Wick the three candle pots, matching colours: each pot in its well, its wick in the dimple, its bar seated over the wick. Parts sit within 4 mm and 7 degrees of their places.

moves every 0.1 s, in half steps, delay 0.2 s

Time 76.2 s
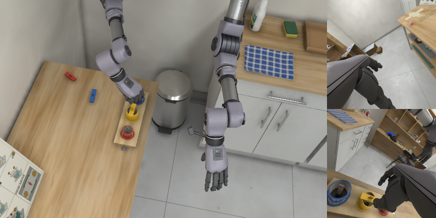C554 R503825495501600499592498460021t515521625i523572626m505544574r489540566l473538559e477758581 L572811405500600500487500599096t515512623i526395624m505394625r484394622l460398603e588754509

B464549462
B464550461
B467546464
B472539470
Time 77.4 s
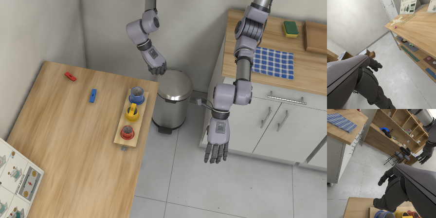C554 R526826534501600499582498443021t515521625i523572626m505544574r489540566l473538559e517758623 L576811432500600500506500600096t515512623i526395624m505394625r484394622l460398603e612754531

R478500495500508500500
R455500490500518500500t500496500i501504500
R425500487500528500500t500493500i501507500
R408500482500536500500t500490500i501510500
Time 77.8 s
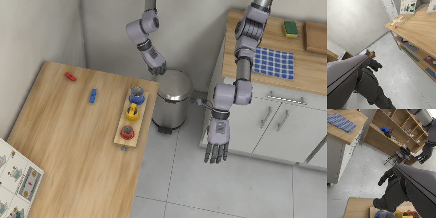C554 R525826534502600499581498441021t515521625i523572626m505544574r489540566l473538559e515758623 L577811432500600500506500600096t515512623i526395624m505394625r484394622l460398603e612754531

R397500479500540500500t500489500i501511500
R395500479500542502500t500488500i501511500
R395500479500542502500t500488500i501511500
R397500481499542502500t500488500i501511500
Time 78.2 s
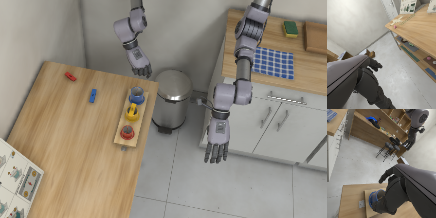C554 R507826530501600500565499424036t515512625i524582626m505544574r489540566l473538559e495752624 L576811432500600500506500600096t515512623i526395624m505394625r484394622l460398603e612754531

R397502479498542500500t500490500i501509500
R397506481500540500500
R399514480500540502500
R403526479500540502500
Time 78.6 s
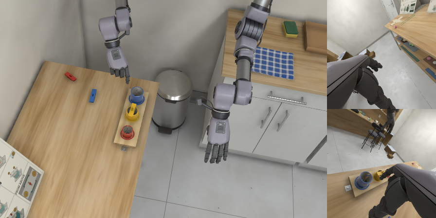C554 R485826526501600499539499408058t515497625i525596626m505544574r489540566l473538559e478744621 L576811432500600500506500600096t515512623i526395624m505394625r484394622l460398603e612754531

R410544482500542502500
R420562484500542502500
R440582487500542502500
R459592491500540502500
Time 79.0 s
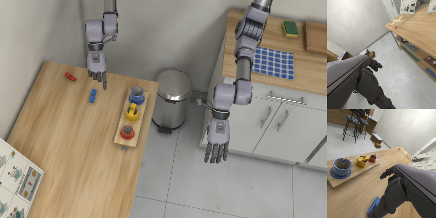C554 R465831522501600500511500401061t515494625i525598626m505544574r489540566l473538559e473744616 L576811432500600500506500600096t515512623i526395624m505394625r484394622l460398603e612754531

R481584496500530502500
R494566499500518502500
R500536500500508502500
R502512500
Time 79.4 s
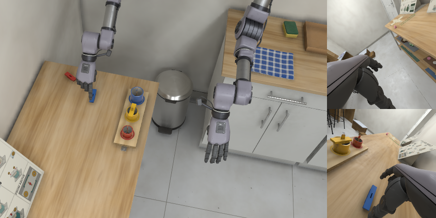C554 R455847520501600500484500401061t515494625i525598626m505544574r489540566l473538559e483755606 L577811432500600500506500600096t515512623i526395624m505394625r484394622l460398603e612754531

hold
hold
hold
hold
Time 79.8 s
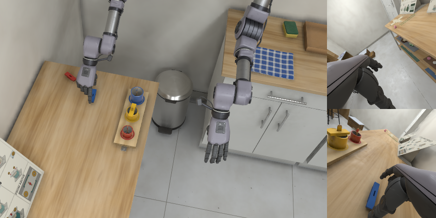C554 R455852520501600500480500402061t515494625i525598626m505544574r489540566l473538559e486757604 L576811432500600500506500600096t515512623i526395624m505394625r484394622l460398603e612754531

R503508497t500502500i500498500
R505518495500500502500t500510502i499490502m500500499r500500499
R505522495t500500499i500500499m500499500r500500501
R502522500t500502500i500498500r500500501
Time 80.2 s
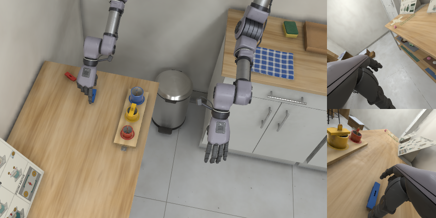C554 R455853519500600500480500402059t515496625i525597626m505544574r489540566l473538559e487757603 L576811432500600500506500600096t515512623i526395624m505394625r484394622l460398603e612754531

R499518502t501517501i499484500m500500498r500501498l500500498
R500514500t500499500i500502500m500501500r500501500l500500501
Rm500500501l500500501
Rt500492498i501509498r500500501l500500501
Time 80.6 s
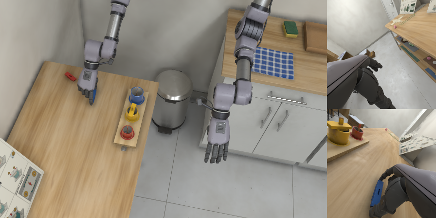C554 R456857519500600500480500402047t515504626i524588627m505543573r489540565l473538558e489759600 L577811432500600500506500600096t515512623i526395624m505394625r484394622l460398603e612754531

Rt500496499i500503499
R498500500t500507501i499492501m500500498r500500499l500500499
Rt500501500i500499500m500501500r500499500l500499500
Rt500501500i500499500l500500501
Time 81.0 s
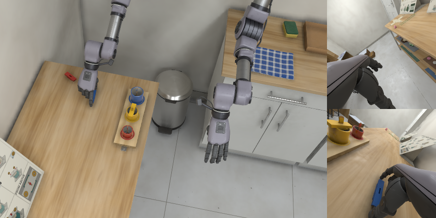C554 R456858519500600500480500402058t515496624i525596625m505543574r489541566l473538560e489760599 L576811432500600500506500600096t515512623i526395624m505394625r484394622l460398603e612754531

Rt500501499i500498499m500500501
Rt500506500i499493500l500501500
Rt500509500i499495500
Rt500504500i500495500
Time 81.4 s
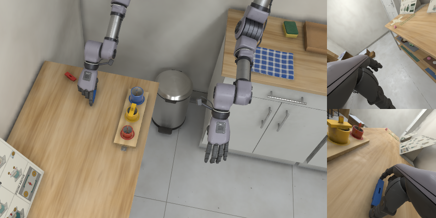C554 R456858519500600500480500402052t515500625i525592626m505544574r489540566l473537560e489760599 L577811432500600500506500600096t515512623i526395624m505394625r484394622l460398603e612754531

Rt500501500i500497500
Rt500505500i499491500m500500498r500501498l500500498
Rt501511500i499488500m500500497r500500497
R500496500m500500497l500500497
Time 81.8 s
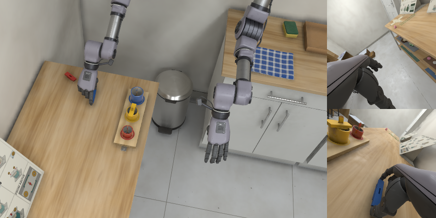C554 R456858519500600500480500402048t515503624i524589626m505543574r489540566l473538560e489760599 L577811432500600500506500600096t515512623i526395624m505394625r484394622l460398603e612754531

R502478500t501513500i499488500m500500497r500500497
R504456501m500500497r500500497l500500498
R513430501500502500500i499487500m500500497l500500498
R527416500500504500500t502512500m500500497r500500497l500500498
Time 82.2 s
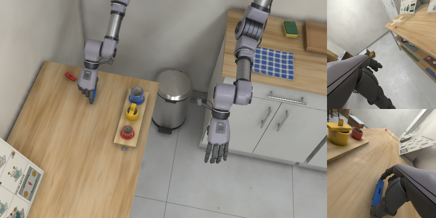C554 R456855519500600500480500402046t514504624i524587626m505544570r489540562l473538556e489759601 L577811432500600500506500600096t515512623i526395624m505394625r484394622l460398603e612754531

R549416497500504500500
R569428498500504500500m500500497r500501497l500501498
R588446498500504498500
R596466498500504498500m500500497r500501498l500501498
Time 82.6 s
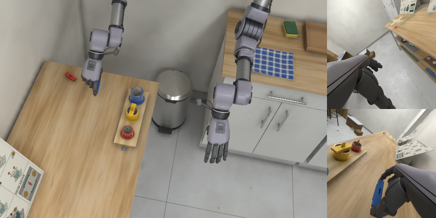C554 R463838519499600500478500402046t514504624i524587626m505544567r489540559l473538554e486754612 L576811432500600500506500600096t515512623i526395624m505394625r484394622l460398603e612754531

R604480497500504498500
R606490496500504500500
R602498497500504500500m500501499r500502499l500501498
R600500497500504498500
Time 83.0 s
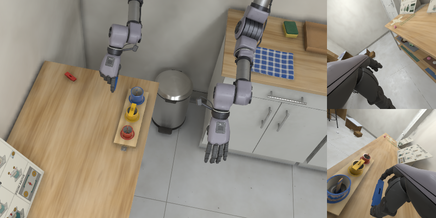C554 R483831519500600500475500403046t514504624i524587626m505544564r488541557l472539552e500757618 L577811432500600500506500600096t515512623i526395624m505394625r484394622l460398603e612754531

R582502498
R555500498
R524500498500500500500
R510500500
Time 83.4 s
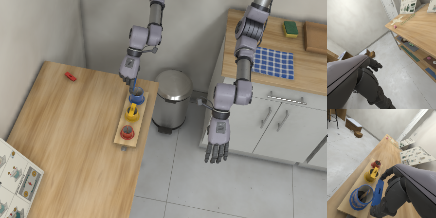C554 R502831518500600500473500404047t514504624i524587626m505545563r488543556l472540550e524761617 L577811432500600500506500600096t515512623i526395624m505394625r484394622l460398603e612754531

hold
hold
hold
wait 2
R506506499500504502500
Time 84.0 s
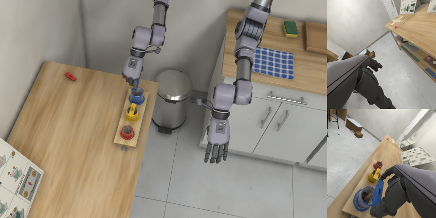C554 R504831518500600500473500404047t514504624i524587626m505545563r488543556l472540550e528761617 L576811432500600500506500600096t515512623i526395624m505394625r484394622l460398603e612754531

R512510499501508504500
R512514499
R504518499t503513500
R500522498
